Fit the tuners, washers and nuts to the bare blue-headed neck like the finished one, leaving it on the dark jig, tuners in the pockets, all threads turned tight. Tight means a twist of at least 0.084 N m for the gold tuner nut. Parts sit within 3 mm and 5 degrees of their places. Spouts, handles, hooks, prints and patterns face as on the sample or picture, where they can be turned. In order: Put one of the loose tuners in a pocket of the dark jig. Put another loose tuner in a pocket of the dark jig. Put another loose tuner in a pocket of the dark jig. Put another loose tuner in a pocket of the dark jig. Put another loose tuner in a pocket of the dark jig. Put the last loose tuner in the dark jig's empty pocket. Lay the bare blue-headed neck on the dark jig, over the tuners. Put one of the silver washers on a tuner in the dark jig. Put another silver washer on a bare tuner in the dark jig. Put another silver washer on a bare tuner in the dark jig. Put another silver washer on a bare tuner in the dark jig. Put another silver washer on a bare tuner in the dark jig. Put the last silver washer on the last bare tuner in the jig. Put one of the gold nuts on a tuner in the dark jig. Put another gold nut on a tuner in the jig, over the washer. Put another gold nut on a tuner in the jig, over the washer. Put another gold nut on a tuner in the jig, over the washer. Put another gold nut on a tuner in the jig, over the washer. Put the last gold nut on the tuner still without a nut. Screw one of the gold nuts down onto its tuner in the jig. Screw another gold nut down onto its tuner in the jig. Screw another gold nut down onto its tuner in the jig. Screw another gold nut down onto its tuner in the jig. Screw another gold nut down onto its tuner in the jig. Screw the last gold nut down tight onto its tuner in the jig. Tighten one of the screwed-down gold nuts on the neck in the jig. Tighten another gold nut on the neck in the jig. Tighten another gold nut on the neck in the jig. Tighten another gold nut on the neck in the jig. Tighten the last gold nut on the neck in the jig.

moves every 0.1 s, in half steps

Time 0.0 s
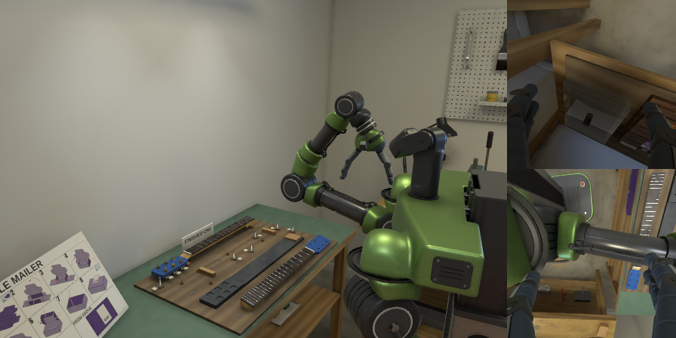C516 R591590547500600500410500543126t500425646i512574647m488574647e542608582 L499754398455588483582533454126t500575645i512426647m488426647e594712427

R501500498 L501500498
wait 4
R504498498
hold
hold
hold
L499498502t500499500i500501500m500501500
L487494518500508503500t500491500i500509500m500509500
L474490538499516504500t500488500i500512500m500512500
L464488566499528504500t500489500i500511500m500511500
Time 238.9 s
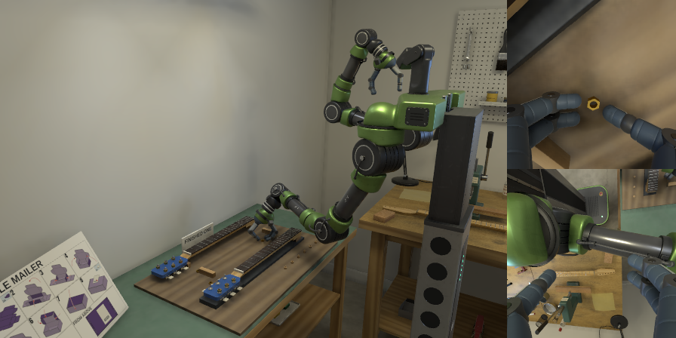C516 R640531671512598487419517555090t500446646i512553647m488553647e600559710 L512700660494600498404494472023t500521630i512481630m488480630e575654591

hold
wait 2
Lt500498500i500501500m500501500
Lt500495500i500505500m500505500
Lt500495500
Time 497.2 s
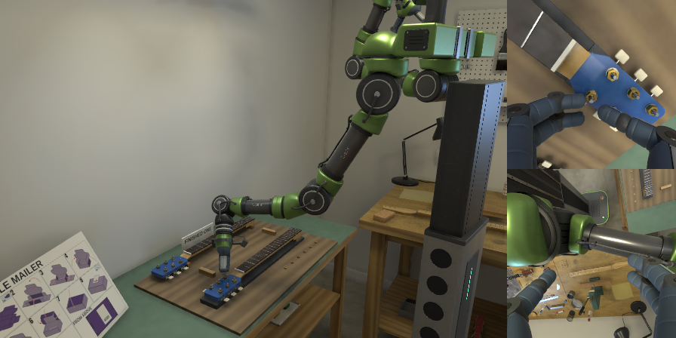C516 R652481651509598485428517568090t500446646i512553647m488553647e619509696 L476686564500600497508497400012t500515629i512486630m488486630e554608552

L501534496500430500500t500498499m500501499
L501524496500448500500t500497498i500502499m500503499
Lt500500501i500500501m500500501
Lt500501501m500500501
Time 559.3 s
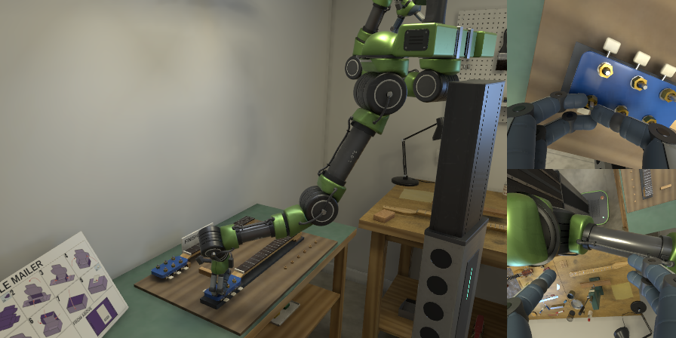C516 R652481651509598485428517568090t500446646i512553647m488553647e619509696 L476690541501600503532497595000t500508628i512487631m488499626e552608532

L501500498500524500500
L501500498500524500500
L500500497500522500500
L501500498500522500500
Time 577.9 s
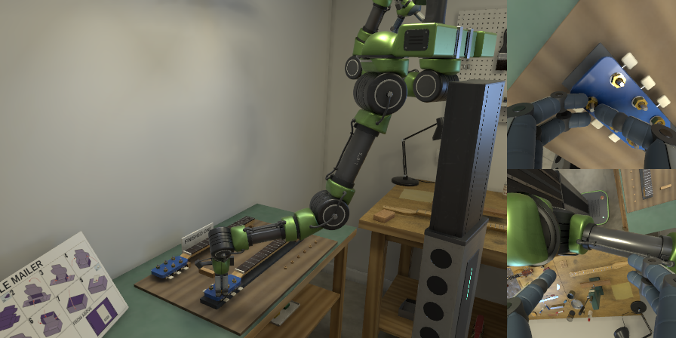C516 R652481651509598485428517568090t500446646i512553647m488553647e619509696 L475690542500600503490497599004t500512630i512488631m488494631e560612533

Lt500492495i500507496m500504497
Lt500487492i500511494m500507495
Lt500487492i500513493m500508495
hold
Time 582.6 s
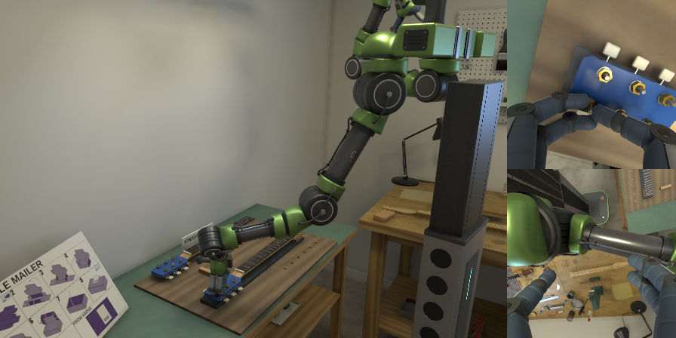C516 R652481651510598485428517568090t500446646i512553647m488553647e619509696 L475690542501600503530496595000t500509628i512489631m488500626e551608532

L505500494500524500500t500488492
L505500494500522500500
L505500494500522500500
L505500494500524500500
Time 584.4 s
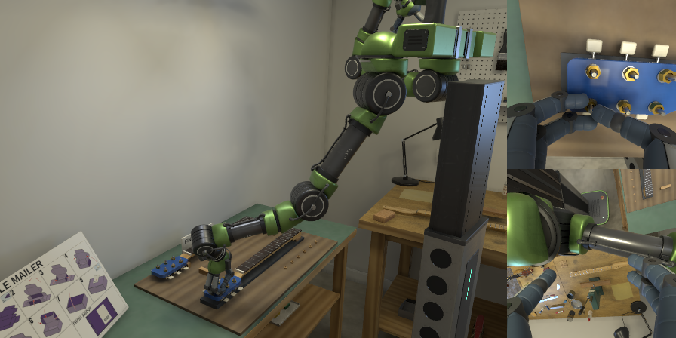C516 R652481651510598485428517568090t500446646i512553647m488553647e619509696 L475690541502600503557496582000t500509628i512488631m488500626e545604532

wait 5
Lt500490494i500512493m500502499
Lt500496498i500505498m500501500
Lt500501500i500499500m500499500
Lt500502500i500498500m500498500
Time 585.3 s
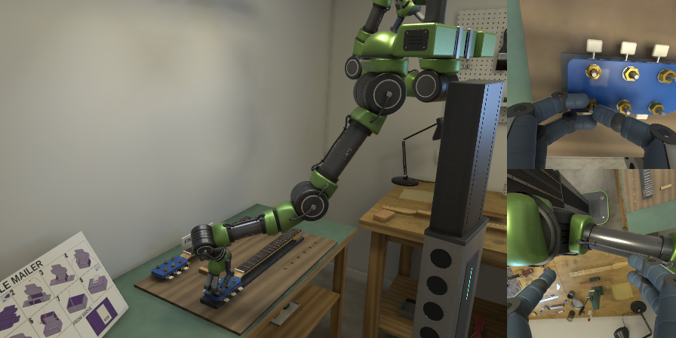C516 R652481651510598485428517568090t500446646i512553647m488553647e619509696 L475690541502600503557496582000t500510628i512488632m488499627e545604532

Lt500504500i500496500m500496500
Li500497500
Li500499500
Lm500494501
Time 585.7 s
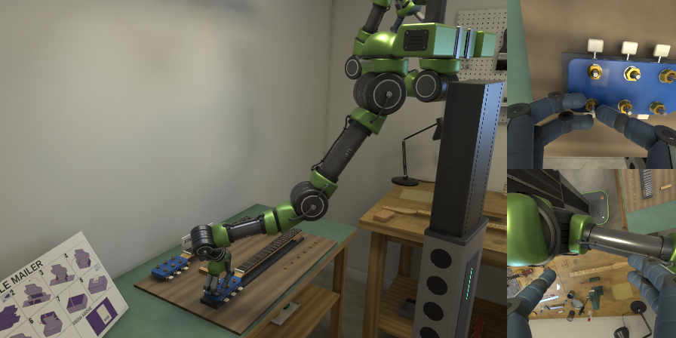C516 R651481651510598485428517568090t500446646i512553647m488553647e619509696 L475690541502600503557496582005t500513628i512485632m488495627e544604532

Lt500501501m500493503
L503488502i500501499m500493503
L503478502
L504468501500498500500m500497501
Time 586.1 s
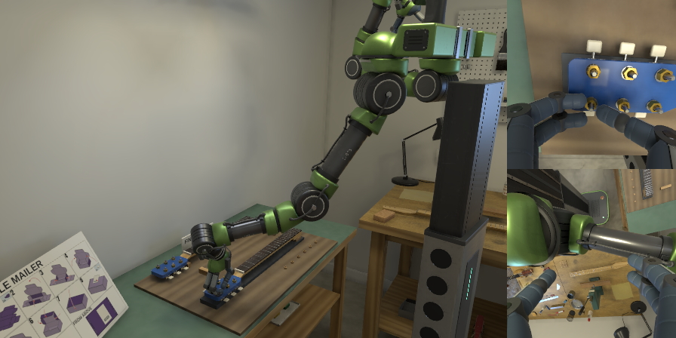C516 R651481651510598485428517568090t500446646i512553647m488553647e619509696 L475688541502600503557496582009t500514629i512486631m488488630e545605532

L505464496498496499500m500498501
L506472495
hold
hold
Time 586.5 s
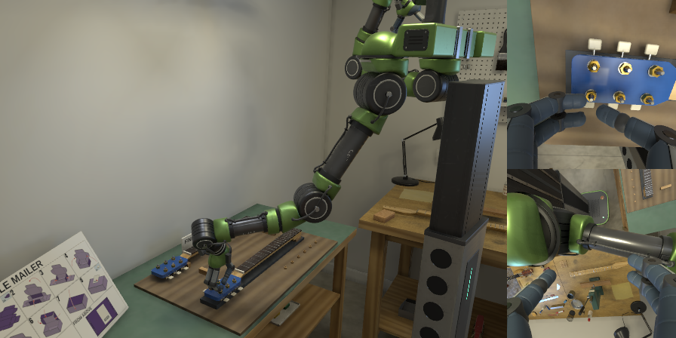C516 R652481651510598485428517568090t500446646i512553647m488553647e619509696 L475684541502600503556496583010t500514629i512486631m488487630e547606533

L501496498
hold
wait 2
L503520500496510505500
L504538498491518509500
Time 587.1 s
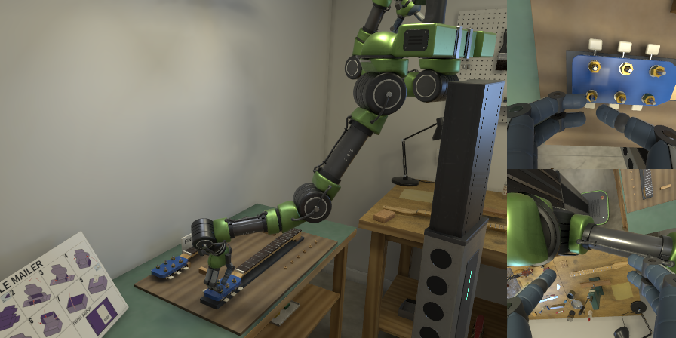C516 R651481651510598485428517568090t500446646i512553647m488553647e619509696 L475685541501600502558497582010t500514629i512486631m488487630e547606533

L504540498
hold
L503508500498504503500
hold
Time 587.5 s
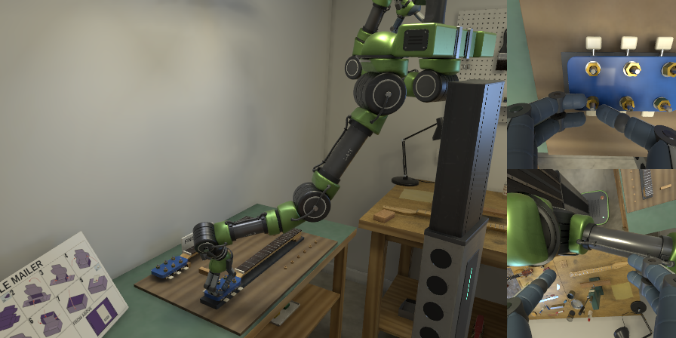C516 R651481651510598485428517568090t500446646i512553647m488553647e619509696 L475690540499600499563502578010t500514629i512486631m488487630e547606533

hold
hold
Lt500497501i500504500m500504500
Lt500496501i500505500m500505500
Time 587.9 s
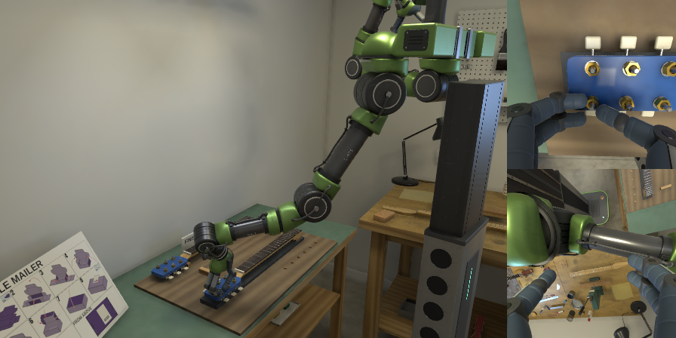C516 R652481651510598485428517568090t500446646i512553647m488553647e619509696 L475689540498600499563502578007t500513630i512488631m488489631e547606533

Lt500495500i500505500m500505500
Lt500500499i500501500m500505500
L501500498i500500499m500505500
Lt500496498i500504498m500502499
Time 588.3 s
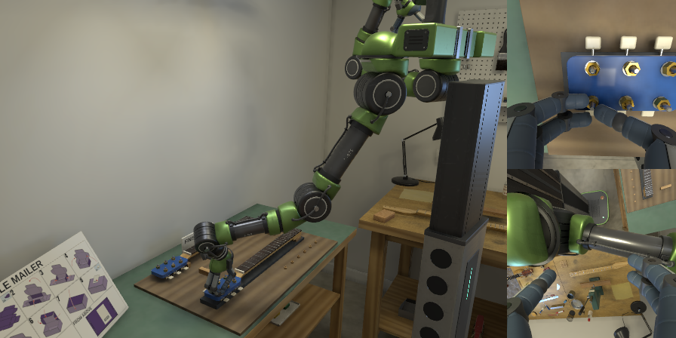C516 R652481651510598485428517568090t500446646i512553647m488553647e619509696 L475689540498600499563502578002t500511629i512489631m488494631e547606533

hold
Lm500499499
Li500504498
Lt500496498i500505497m500500499
Lt500495498i500506497m500501499
Lt500495497
hold
Lt500494496i500507496m500502499
hold
hold
Lt500492495i500508495m500502499
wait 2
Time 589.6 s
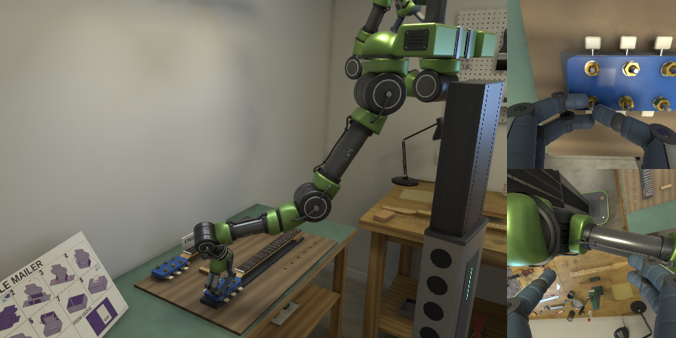C516 R652481651509598485428517568090t500446646i512553647m488553647e619509696 L475689541498600499563502578000t500509628i512488631m488497627e547606533

Lt500491495i500510495m500501499
hold
Lt500490494i500511494m500502499
L501500498
hold
L501500498500502500500t500489493i500512493m500502499
L501500498500508500500
L501500498500514500500t500488492i500513493m500503499
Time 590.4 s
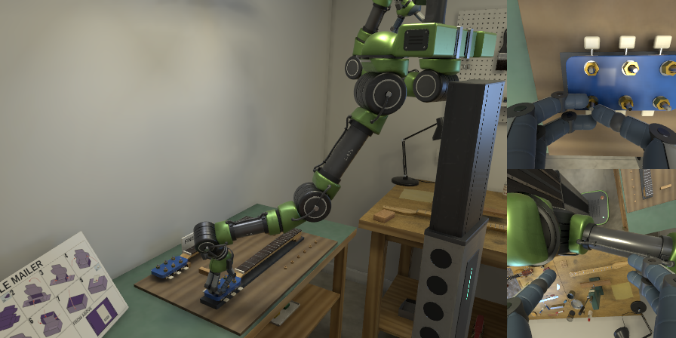C516 R652481651509598485428517568090t500446646i512553647m488553647e619509696 L475689541498600499564502577000t500509628i512488631m488499627e547606534

L500500497500518500500
L500500497500522500500t500487491i500514492m500503498
L500500497500522500500
L500500497500524500500
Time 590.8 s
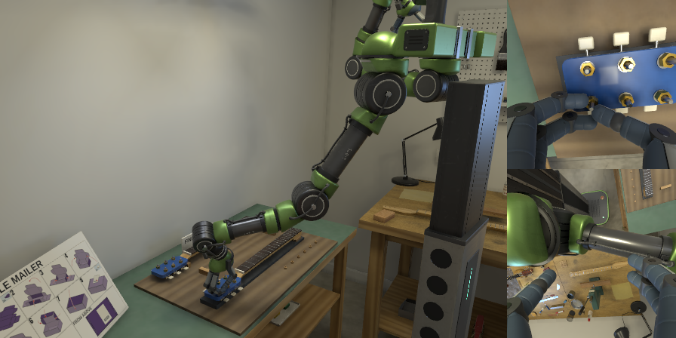C516 R652481651509598485428517568090t500446646i512553647m488553647e619509696 L475689541498600499572502569000t500509628i512488631m488500626e545605534

L500500497500524500500
L500500497500524500500
L500500497500520500500
L501498498500500500500
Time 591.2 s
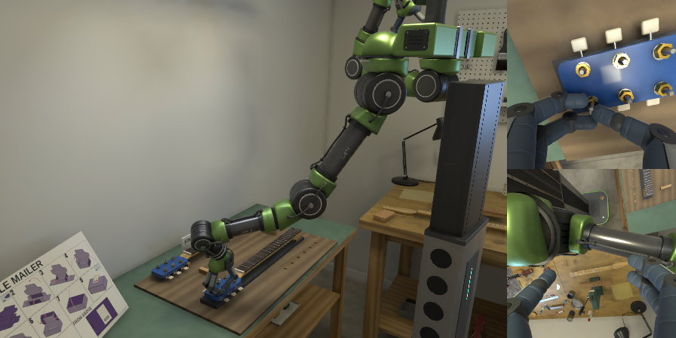C516 R652481651509598485428517568090t500446646i512553647m488553647e619509696 L475689540498600499580502560000t500509628i512488631m488500626e544604534

hold
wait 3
Lt500488492
Lt500494496i500507496m500501499
Lt500501500i500501500m500499500
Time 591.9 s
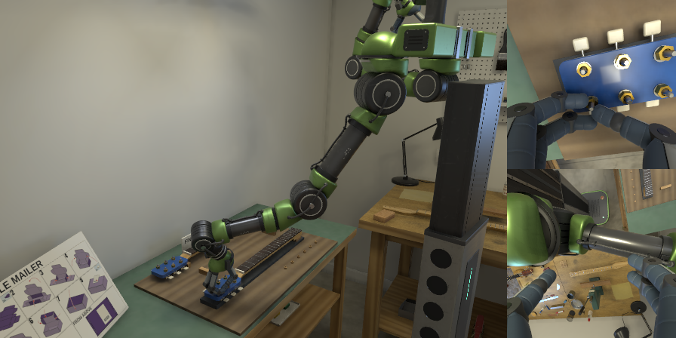C516 R652481651510598485428517568090t500446646i512553647m488553647e619509696 L475689540498600499577502563000t500509628i512488632m488500626e544604534

Lt500502500i500498500m500498500
Lt500503500i500496500m500497500
L503500500t500504500m500496500
Li500499500
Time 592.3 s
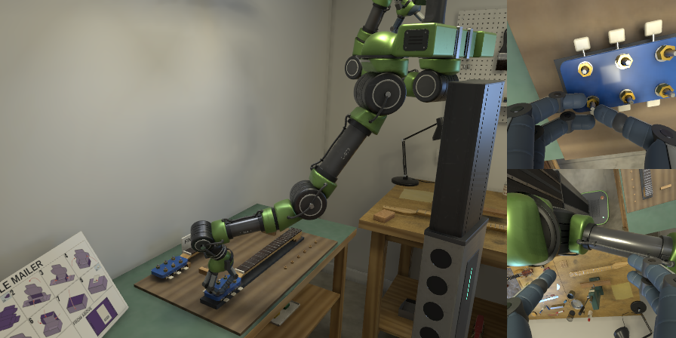C516 R651481651510598485428517568090t500446646i512553647m488553647e619509696 L475689540498600499577502563004t500512628i512485632m488497627e544604534

hold
Lm500494502
L502492501t500500501m500493503
L502480501i500501499m500494503
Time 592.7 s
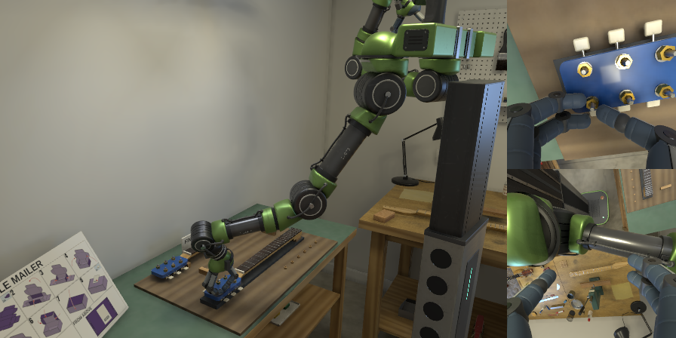C516 R651481651510598485428517568090t500446646i512553647m488553647e619509696 L475689540498600499577502563008t500514629i512486631m488491628e544604534

L503472502500486500500t500500501m500496502
L505470504500466500500
L509476511500438500500t500501500
L513484519497412500500
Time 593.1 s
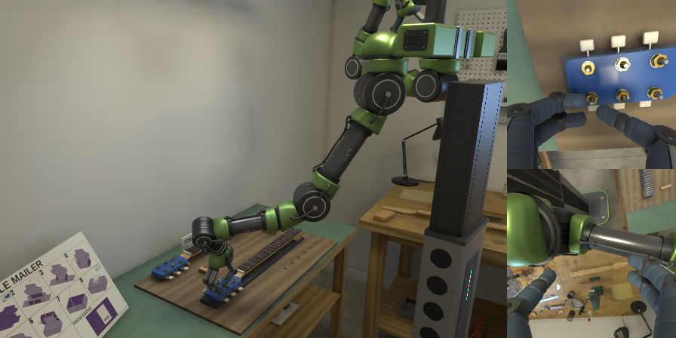C516 R651481651510598485428517568090t500446646i512553647m488553647e619509696 L475686541498600498568502574010t500514630i512486631m488488630e548606534

L518494526497392500500
L519500529497382500500
L520504530497378500500
L519504531497376500500
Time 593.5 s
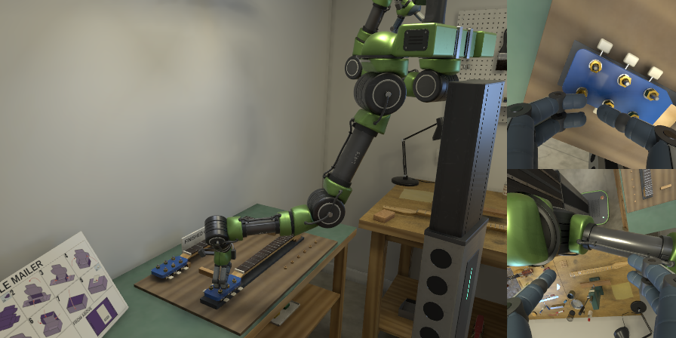C516 R652481651510598485428517568090t500446646i512553647m488553647e619509696 L477685545500600495514505599010t500515629i512486631m488488630e560612535

L519508529497376500500
L517512527497378500500
L515516523499390502500
L510520517499408502500
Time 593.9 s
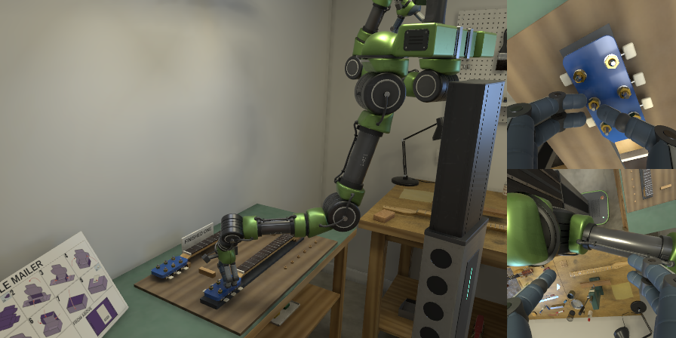C516 R652481651510598485428517568090t500446646i512553647m488553647e618509696 L480687549504600494451507587010t500515629i512486631m488487630e572615537

L506518509499436502500
hold
hold
hold
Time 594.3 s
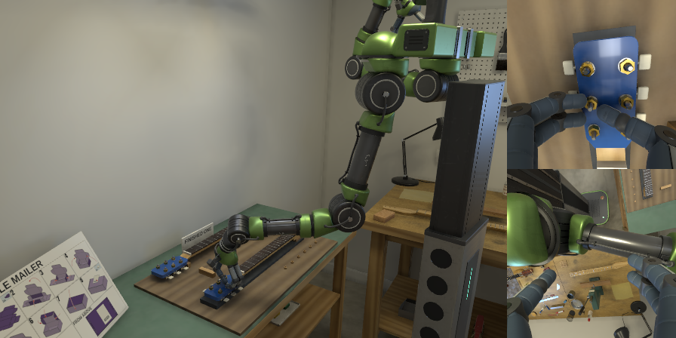C516 R652481651510598485428517568090t500446646i512553647m488553647e618509696 L480689551505600495429507570010t500515629i512486631m488487630e575616538

L503500500502498501500
hold
hold
L501498498500500500500t500499500i500501500
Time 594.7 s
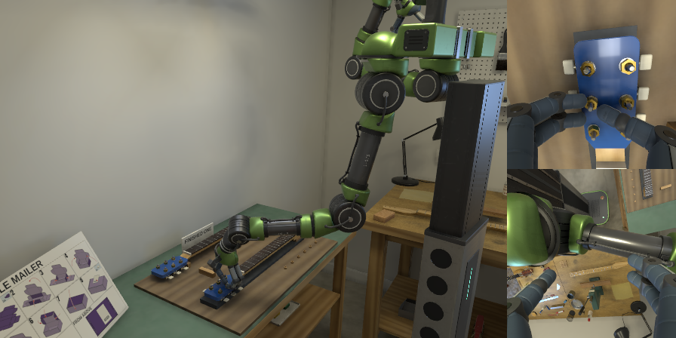C516 R652481651510598485428517568090t500446646i512553647m488553647e619509696 L481690551505600495428507569010t500515629i512486631m488487630e575616538

Lt500495500i500505500m500504501
hold
Lt500495500i500501500m500505500
Lt500501500i500500499m500505500
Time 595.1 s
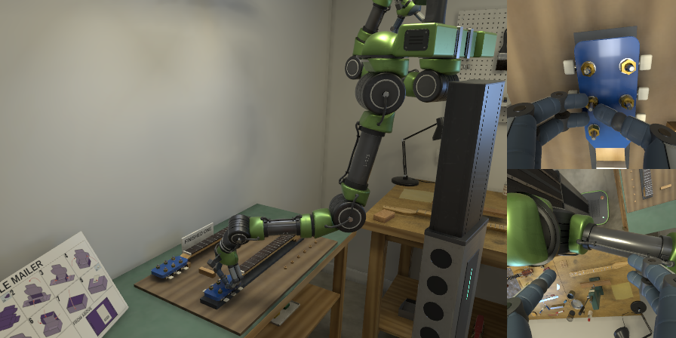C516 R652481651509598485428517568090t500446646i512553647m488553647e619509696 L480689551505600495428507569004t500511630i512488632m488492631e575616538

Lt500499499i500502498m500501499
Lt500496498i500505498m500501499
Lt500496498
Lt500496498i500505498m500501499
hold
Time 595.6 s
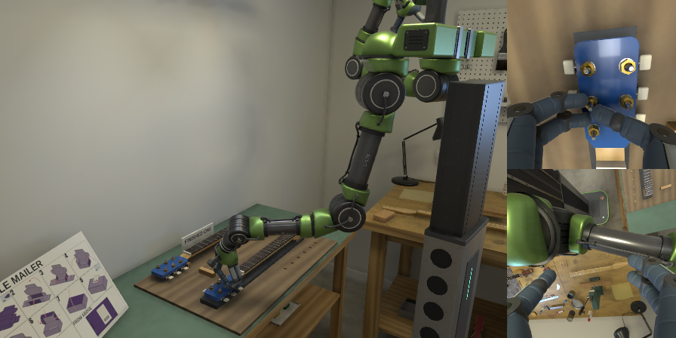C516 R652481651509598485428517568090t500446646i512553647m488553647e619509696 L480689551505600495428507569001t500509628i512488632m488494629e575616538

hold
Li500506497m500501499
Lt500497498m500502499
L503500500500504500500
L503500500500510500500t500496498i500507497
L503500500500518500500
L503500500500522500500t500495497i500508496m500502499
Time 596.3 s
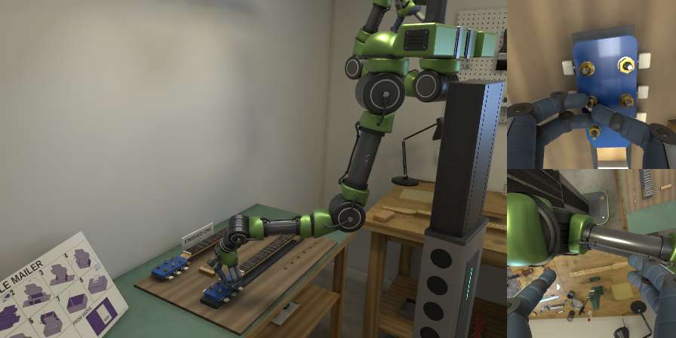C516 R652481651510598485428517568090t500446646i512553647m488553647e618509696 L481689551505600495431507572000t500508628i512488632m488496628e575616538

L502500497500524500500
L502500497500522500500t500494496i500509495m500502499
L502500497500522500500
L502500497500522500500t500493496i500510495m500502499
